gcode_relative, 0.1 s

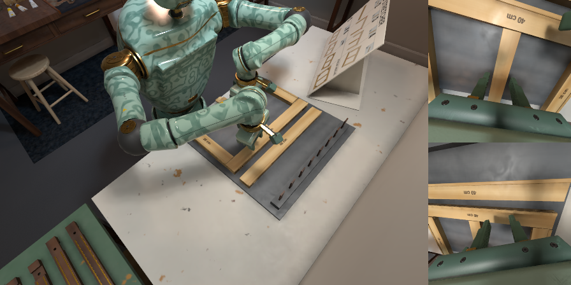R 593 -85 67, -1 23 -97, 19 -95 -23, 40. L 473 6 58, 1 0 -100, -1 -100 0, 43. Base. Camera 835 -448 688, -44 36 -82, 70 71 -7

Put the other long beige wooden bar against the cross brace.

T1 G91 G1 X6.7 Y5.1 Z1.2 A-1.9 B-1.7 C9.3 S57.4
T2 G91 G1 X4.2 Y18.1 Z9.2
